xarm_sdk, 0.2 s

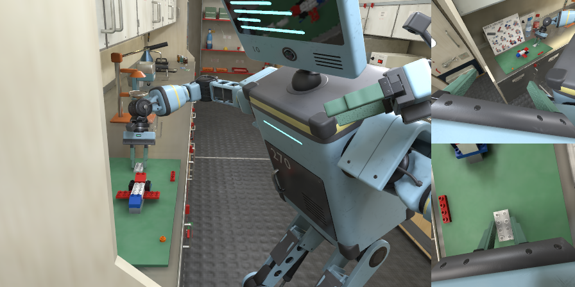R 458 -421 26, 13 39 -91, 95 -31 0, 31. L 252 262 417, 64 -59 -50, -77 -53 -36, 110. Base. Camera 619 610 551, -38 -84 -39, -92 39 5
right.set_servo_cartesian([457.7, -420.9, 26.3, 179.9, -23.9, 72.0])
right.set_gripper_position(241)
left.set_servo_cartesian([252.4, 262.0, 417.2, -144.4, -51.8, -85.0])
left.set_gripper_position(850)
base.move(0.0, 0.0, 0.0)

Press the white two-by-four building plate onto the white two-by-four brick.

right.set_servo_cartesian([457.6, -421.0, 26.6, 180.0, -23.9, 72.0])
right.set_gripper_position(2)
